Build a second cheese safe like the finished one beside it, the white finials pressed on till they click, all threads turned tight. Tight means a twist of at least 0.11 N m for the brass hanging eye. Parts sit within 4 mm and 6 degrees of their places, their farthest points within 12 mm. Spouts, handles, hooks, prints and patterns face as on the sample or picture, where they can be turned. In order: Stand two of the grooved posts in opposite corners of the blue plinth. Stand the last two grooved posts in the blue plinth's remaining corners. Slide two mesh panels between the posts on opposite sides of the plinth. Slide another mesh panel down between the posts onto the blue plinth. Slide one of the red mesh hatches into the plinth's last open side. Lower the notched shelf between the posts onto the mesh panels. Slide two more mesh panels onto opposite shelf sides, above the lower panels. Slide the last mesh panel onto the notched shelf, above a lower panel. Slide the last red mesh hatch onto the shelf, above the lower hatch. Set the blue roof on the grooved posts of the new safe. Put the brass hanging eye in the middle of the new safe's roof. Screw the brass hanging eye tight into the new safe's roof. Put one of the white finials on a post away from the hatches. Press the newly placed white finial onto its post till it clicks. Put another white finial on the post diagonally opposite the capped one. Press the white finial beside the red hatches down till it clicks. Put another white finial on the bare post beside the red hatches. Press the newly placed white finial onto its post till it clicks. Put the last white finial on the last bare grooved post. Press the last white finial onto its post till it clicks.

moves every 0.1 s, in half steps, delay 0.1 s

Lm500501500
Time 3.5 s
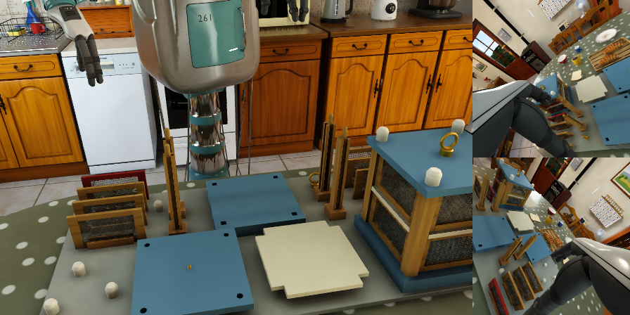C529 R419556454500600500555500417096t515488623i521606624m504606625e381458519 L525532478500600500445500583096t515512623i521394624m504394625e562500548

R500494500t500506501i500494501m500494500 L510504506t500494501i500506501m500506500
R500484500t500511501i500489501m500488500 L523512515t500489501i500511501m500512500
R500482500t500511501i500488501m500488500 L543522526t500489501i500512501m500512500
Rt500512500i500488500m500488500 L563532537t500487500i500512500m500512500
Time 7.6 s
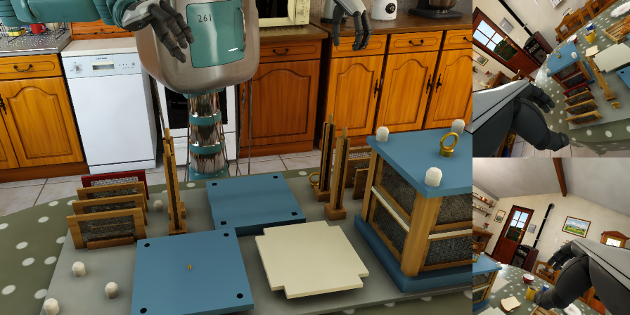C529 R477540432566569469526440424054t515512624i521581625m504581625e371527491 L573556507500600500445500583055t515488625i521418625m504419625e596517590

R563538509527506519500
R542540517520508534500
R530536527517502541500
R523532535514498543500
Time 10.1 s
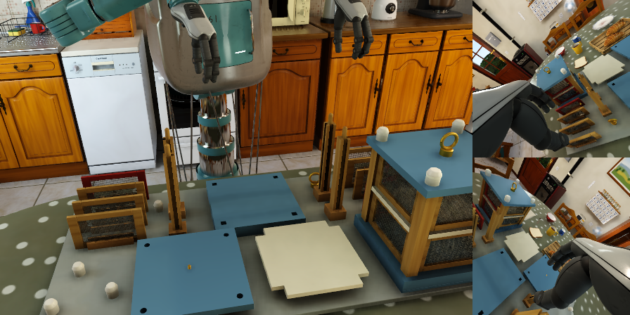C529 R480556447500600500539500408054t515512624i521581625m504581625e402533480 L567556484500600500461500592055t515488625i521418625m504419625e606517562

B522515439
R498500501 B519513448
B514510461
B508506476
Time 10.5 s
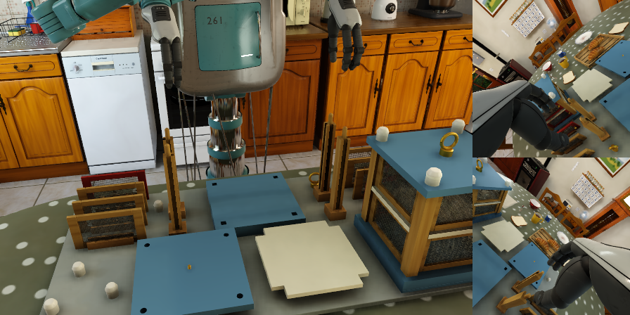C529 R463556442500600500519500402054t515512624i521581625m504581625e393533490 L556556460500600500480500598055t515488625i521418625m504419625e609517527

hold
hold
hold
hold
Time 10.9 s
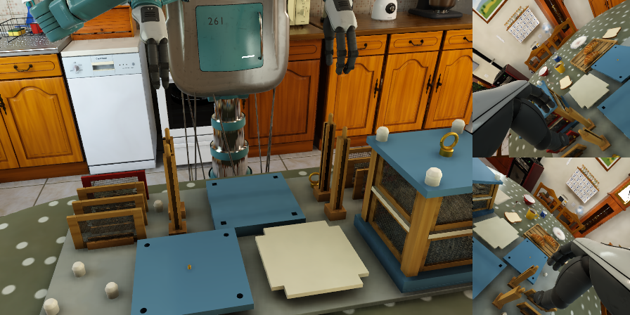C529 R461556442500600500517500401054t515512624i521581625m504581625e392533491 L554556458500600500483500599055t515488625i521418625m504419625e609517524

hold
hold
hold
R500502500 L500502500
R500512500e506524499 L500512500e498532497
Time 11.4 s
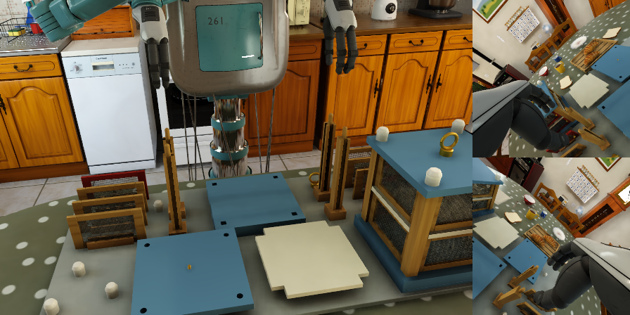C529 R461556442500600500517500401054t515512624i521581625m504581625e392533491 L554556458500600500483500599055t515488625i521418625m504419625e609517525

R500528500e511552496 L499528498e495568491
R501544497e513570495 L499544498e494588490
R501554497e511574496 L501554497e494592490
R500556500e510574497 L502556499e493590492
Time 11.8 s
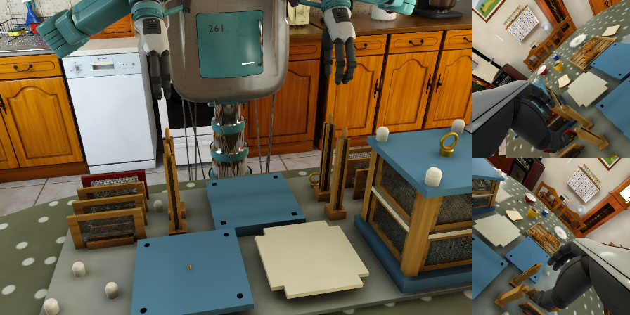C529 R461563442500600500517500401054t515512624i521581625m504581625e394543491 L554563458500600500483500599055t515488625i521418625m504419625e609529523

R500548500e509566495 L501548502e495578491
R500542500e509560492 L500542500e494572490
R500540500e509560492 L500540500e493570488
R500540500e511562491 L498540501e491572489
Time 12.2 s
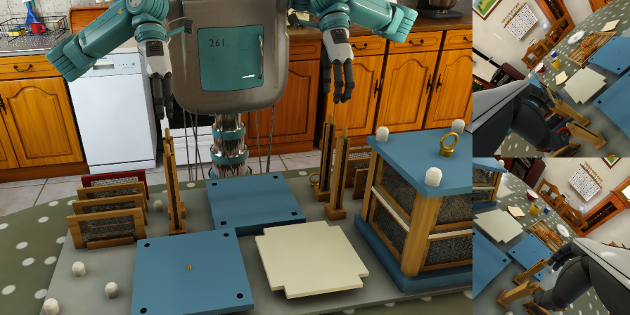C529 R461575442500600500517500401054t515512624i521581625m504581625e396561490 L554575458500600500483500599055t515488625i521418625m504419625e607551521

R500530500e513556487 L498530501e489568485
R499514503e515542489 Le487554487
Re509520495 L501502502
hold
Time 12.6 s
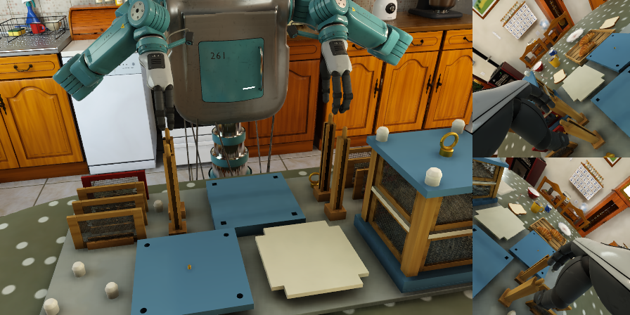C529 R461579442500600500517500401054t515512624i521581625m504581625e398570488 L554579458500600500483500599055t515488625i521418625m504419625e605561519

R501500502
hold
Rt501502500i500499500m500499500 L499502498t500497500i500501500m500501500
R499514498t501506500i500495500m500495500 L498516497t500493500i500505500m500504500
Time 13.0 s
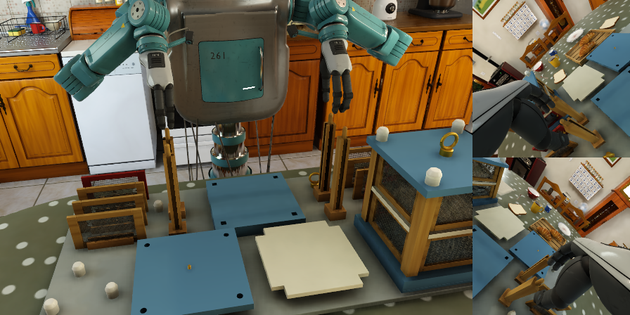C529 R461579442500600500517500401054t515512624i521581625m504581625e399569488 L554579458500600500483500599054t515488625i521418625m504419625e605561519

R497534495 L496534493500502500500
R497560495i500495500m500495500 L498560492t500495500i500505500m500504500
R498580497t500504500i500495500m500496500 L500580496t500496499i500505500m500504500
R498586501i500495500m500496500 L500586500t500496499i500505500m500504500
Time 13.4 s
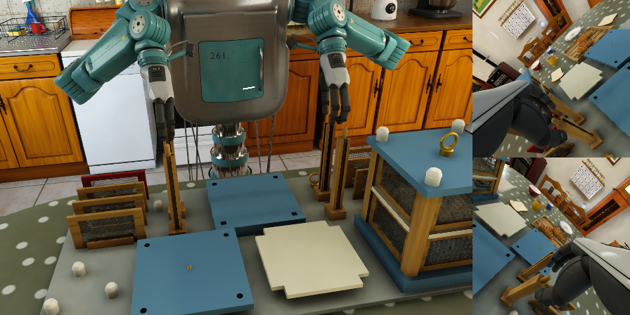C529 R460590441500600500517500401042t516518624i521575625m504575625e396574492 L553590457500600500484500599042t515481624i521424625m504423625e605567522

R499580503t500503500i500495500m500496500 L501580502t500496500i500505500m500504500
R500562500t500503500i500495500m500496500 L500562500i500504500m500504500
R500540500t500503500i500495500m500496500 L500540500t500498500i500504500m500504500
R500518500t499503500i500495500m500496500 L500520500t500496500i500504500m500504500
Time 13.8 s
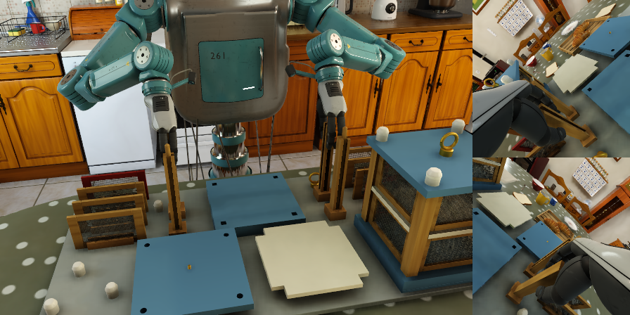C529 R460603441500600500517500401035t516521624i521570625m504571625e395579497 L553603457500600500484500599034t515477624i521429625m504428625e605572525

R500508500t499503500i500495500m500496500 Lt500496500i500504500m500504500
Rt500503500i500495500m500496500 Li500504500m500504500
R500500500t500504500i500495500m500496500 Lt500496500i500504500m500504500
Rt500504500i500495500m500496500 Lt500496500i500505500m500504500
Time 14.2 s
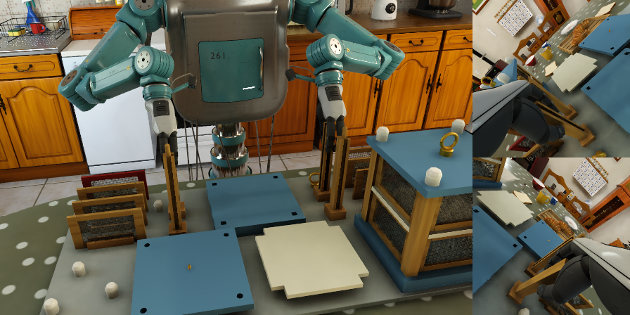C529 R460605441500600500517500401026t515524624i521564625m504566625e394580498 L553605457500600500484500599025t515473624i521434625m504432625e605573526

R500498500t500504500i500495500m500496500 Lt500496500i500505500m500504500
R500482500t500504500i500495500m500496500 L500484500t500499500i500502500m500504500
R500460500t500499500i500500499m500496500 L500460500t500501500i500499500m500504501
R506450506500488500500i500501499m500495500 L494444494500514500500t500499499i500502499m500499500
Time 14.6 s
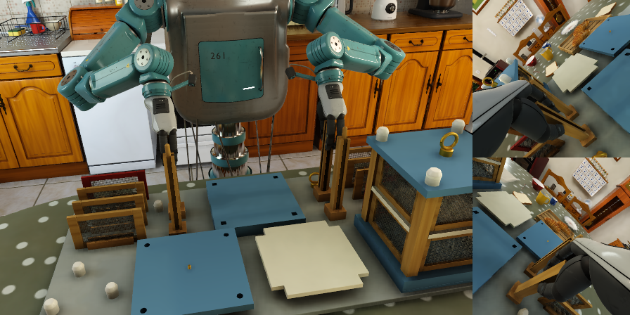C529 R460601441500600500517500401020t515526625i521560626m504562625e395579496 L553601457500600500484500599021t515472625i521437626m504437625e605572525

R513454513500468500500t501506499i500495499m500499500 L488440488500534500500t501490497i500507498m500501499
R523464524500448500500t501515497i499490498m500499499 L481450476500554500500t501482495i500511497m500503498
R530474531500436500500t502522494i499486496m500498498 L473460465500564500500t502479494i499513496m500506498
R535484535500430500500t502521494i499485495m500495498 L467474459500570500500m500506498
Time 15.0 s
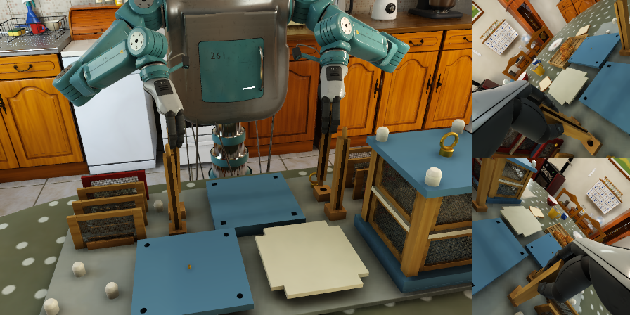C529 R465593446500600500549500413017t514528624i521560626m504561625e393575495 L550590452500600500519499598017t515469624i522438625m504436625e606566522

R534490534502428499500i499484494m500494497 L464486459500572500500t502482494i499513495
R533492532502428499500t503520494 L466494458500572500500i499514495
R533496532502428499500 L466500458498572501500
R534500534500428500500m500495498 L466506458498572501500
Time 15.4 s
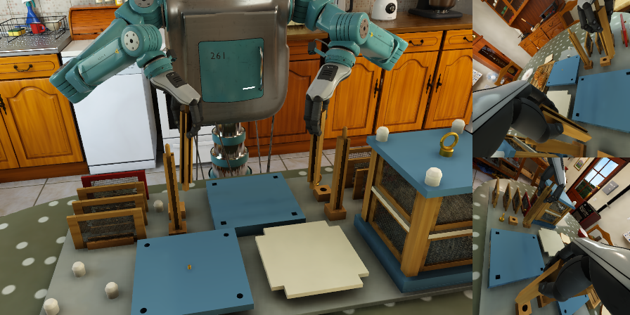C529 R471591452500600500583500444017t514528624i521559626m504560625e392573494 L543588444501600501561499579017t515469624i521438625m504437625e602563516

R535502535500428500500 L464510459500570500500
R536506537502428499500 L462516455500570500500
R537510539502430499500 L462522451498568501500
R531516533500444500500 L468526461497554499500
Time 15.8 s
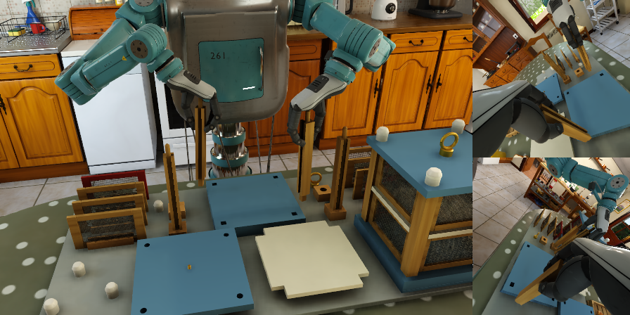C529 R479592460500600500600500494017t514528624i520559626m504560625e397573491 L535591435500600501592500539017t515469624i520438625m504437625e589560505

R522518522499464498500 L480526477497534499500
R512514512500482500500 L493520488499516498500
R505508504500494500500
R500502500
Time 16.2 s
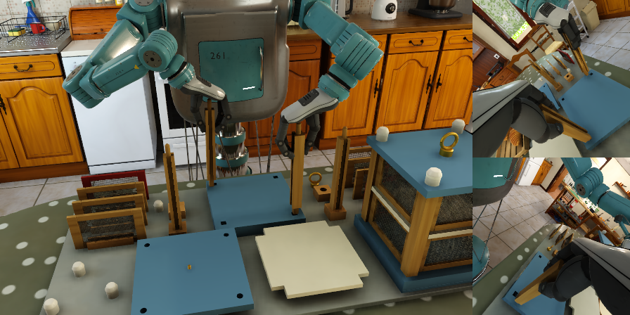C529 R483595464500600500598500517017t514528624i520559626m504560625e403575488 L531595430500600500599500517017t515469624i520438625m504437625e574556498

L503506501500500500500
hold
hold
R501504497510498497500 L506508499497496502500
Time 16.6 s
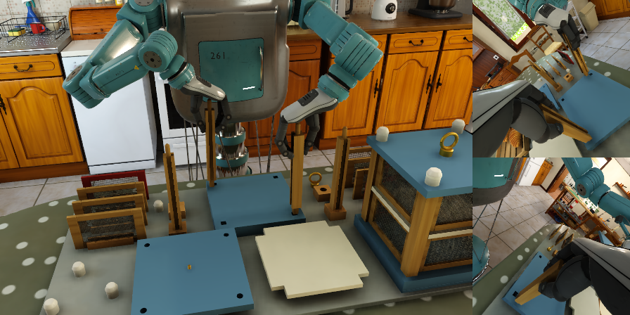C529 R483595464500600500599500517017t514528624i520559626m504560625e402575489 L531595430499600500599501516017t515469624i520438625m504437625e574556498

R501506497519496493500 L509512499494494506500
R502510499515498494500 L507516500
R500514500 L505522501
R500520500 L504528500
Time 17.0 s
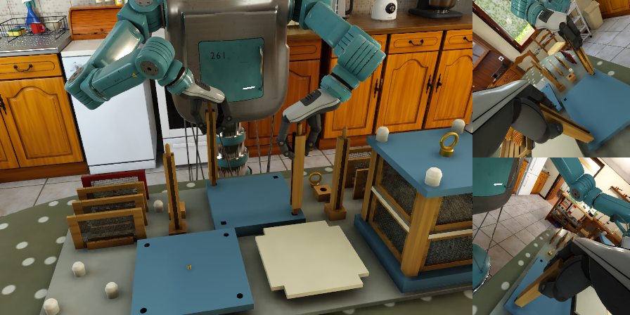C529 R483596465504600509598494518016t514528624i520560626m504560625e403576489 L531595430496600497598504518017t514469624i520438625m504437625e577558499

R499526498 L506536499502498499500
R499532498 L503534498
R497530499 L504530500
R497528499 L503526501
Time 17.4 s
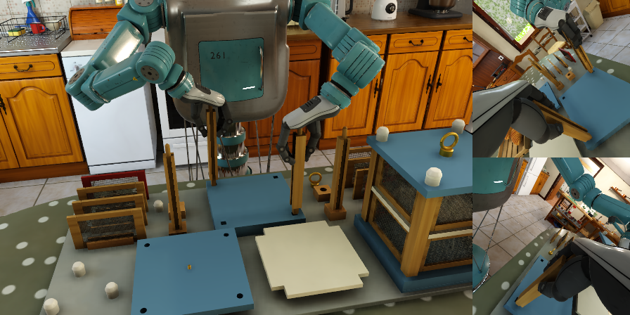C529 R483598465504600508598494518016t515528624i520559626m504560624e403577490 L531599430496600497598504518017t514470624i520439625m504438625e576560499

hold
L505524497
hold
R496524498 L505522497
R496516498 L505512497
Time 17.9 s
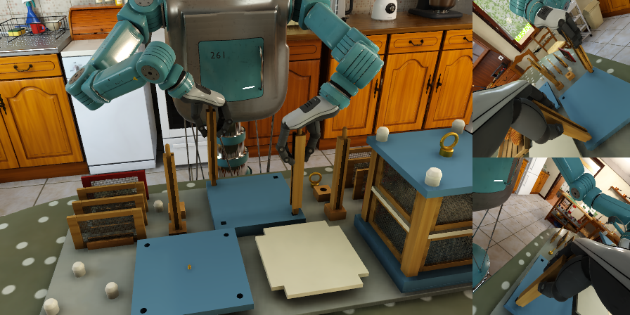C529 R483598465504600508598494518016t515528624i520559626m504560624e403577490 L531599430497600497598504518017t514470624i520439625m504438625e576560499

R498504497 L504502500
R498494497 L504492500
R499486498 L504484500
R498486501 L502484499
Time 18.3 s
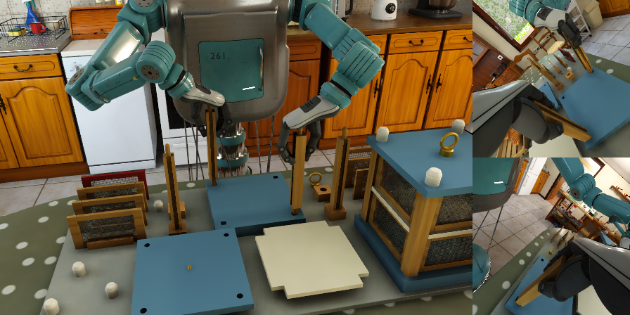C529 R483598464503600509598495518017t515528624i520559626m504560625e403577489 L531598430497600498598503519017t514470624i520439625m504438625e577560499

L500492500
hold
hold
R502520499504500500500 L501506502497500502500
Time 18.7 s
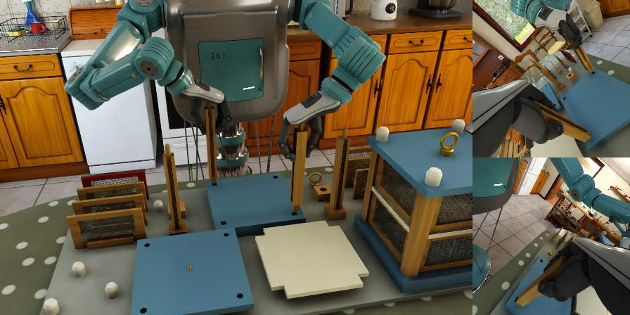C529 R483596464504600509598495518017t515528624i520559626m504560625e403576489 L531596430497600498598504519017t514470624i520439625m504438625e577559499

R502536499508500498500 L499514503495498503500
R502534499 L499516503
R498534501 L500516500498500501500e508504505
R497540499 L499518498
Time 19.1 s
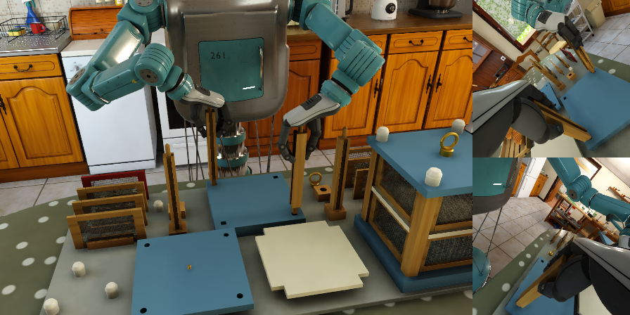C529 R483598464505599512598493518017t515527624i520558625m504559624e404577489 L531598430495600495598505520017t514470624i520439625m504438625e578561500

R497548499 L501520497
R498554501 L501526497
R502538499i500489496m501495498 L501528497
R497528499m501496499 L500524500
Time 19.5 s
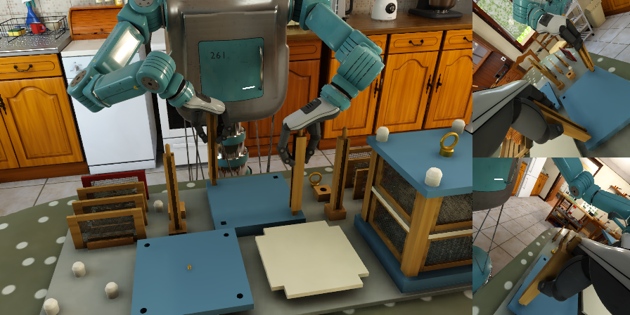C529 R483603465505599512598493518012t517530624i520555624m504558624e404579491 L531600430495600494598506519017t515470624i520439625m504438625e579562501

hold
hold
hold
R496514498 L502530496
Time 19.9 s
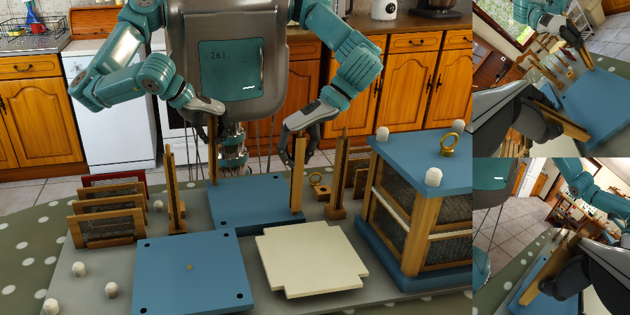C529 R483603465505599512598493518010t517530624i521556625m505556623e404579491 L531601430495600494598506519017t515470624i520439625m504438625e579562501

R496504498 L502538496
R498494497 L502548496
R499486498 L503552498
R501486497 L504552500
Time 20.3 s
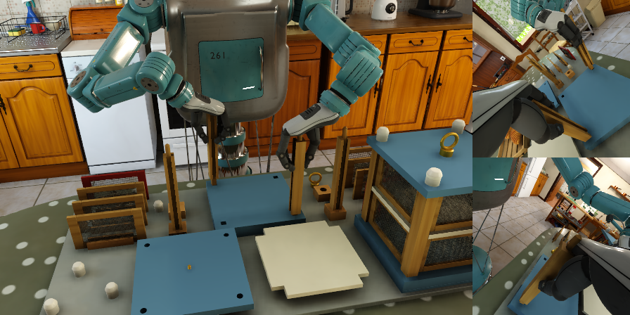C529 R483602465504599512598493518010t516531624i522557625m505556624e404578490 L531604430495600495598506519017t515470624i520439625m504438625e577564501

R501494497 L504550500
L505550501
hold
hold
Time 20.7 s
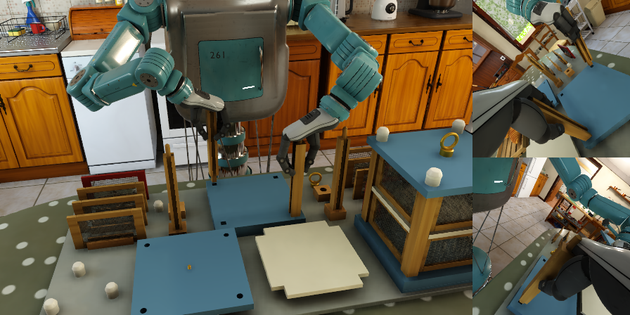C529 R483601465505599512598493518010t516531624i522557625m505556624e404578490 L531605429495600494598506519017t516471624i520440625m504439624e577564501

L505550504503500501500
hold
R502502492
hold
R502502492
hold
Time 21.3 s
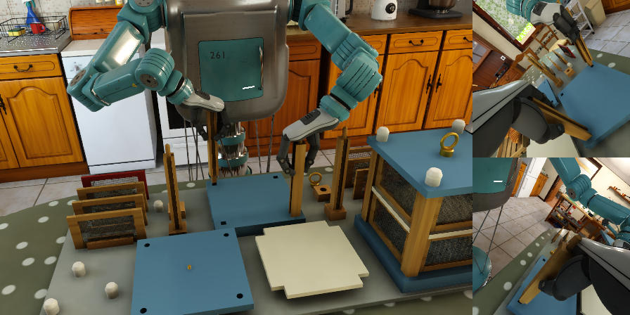C529 R483601465505599512598493518010t516531624i522557625m505556624e404578490 L531605429495600494598506520017t516471624i520440625m504439624e577564501

hold
R500504493503504498500 L504536502
R501504490506508499500 L503524501
R498504489509510499500 L502516499
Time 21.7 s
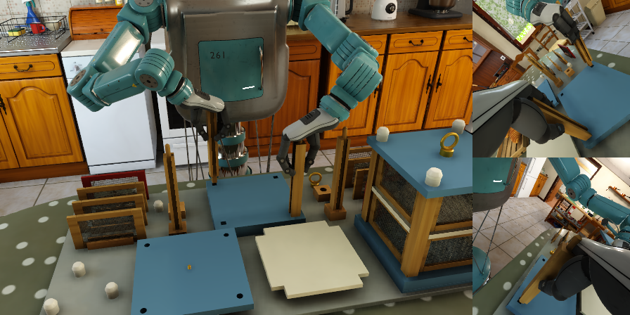C529 R483601464505599513598492517010t516531624i522557625m505556624e404578490 L531605429495600494598506520017t516471624i520440625m504439624e577564501

R498502489511512498500 L502508499
R497504490508510498500
R498504492506508499500 L500508500
hold
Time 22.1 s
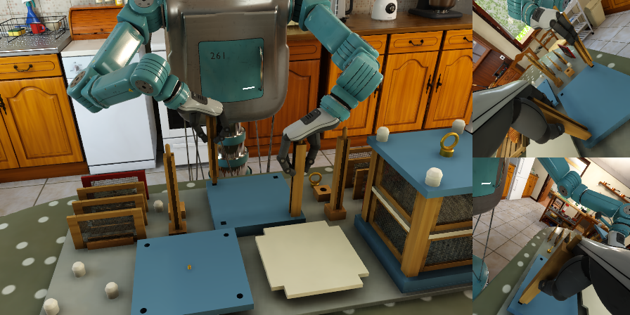C529 R483601462508598519599490509010t516531624i522557625m505556624e403579491 L531605429495600495598506520017t516471624i520440625m504439625e577563501

R501502497502502499500
hold
hold
hold
